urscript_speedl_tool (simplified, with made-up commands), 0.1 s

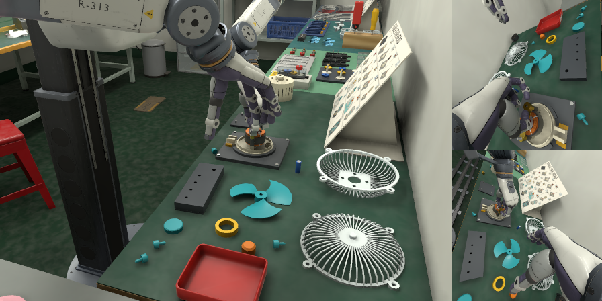R 18 266 586, 0 100 -1, 74 0 67, 96, tips 15 -12 123, 21 106 124, 4 106 125, -13 107 122, -28 104 102. L 66 390 811, 3 100 2, -42 0 91, 7, tips 9 -31 107, 26 -62 108, 7 -44 74, -10 -41 65, -21 -39 59. Base. Camera 459, 0 48 88, 100 0 0

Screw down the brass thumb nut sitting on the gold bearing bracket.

right: speedl(in_tool([0.000, 0.000, 0.000, 0.00, 0.00, 0.00]), a=5)
right: rq_move(0)
right: set_thumb([0.000, 0.000, 0.000])
right: set_index([0.000, 0.000, 0.000])
right: set_middle([0.000, 0.000, 0.000])
right: set_ring([0.000, 0.000, 0.000])
right: set_little([0.000, 0.000, 0.000])
left: speedl(in_tool([0.000, 0.000, 0.000, 0.00, 0.00, 0.00]), a=5)
left: rq_move(229)
left: set_thumb([0.015, -0.002, -0.005])
left: set_index([0.000, 0.000, 0.000])
left: set_middle([0.000, 0.000, 0.000])
left: set_ring([0.000, 0.000, 0.000])
left: set_little([0.000, 0.000, 0.000])
set_base([0.000, 0.000, 0.00])
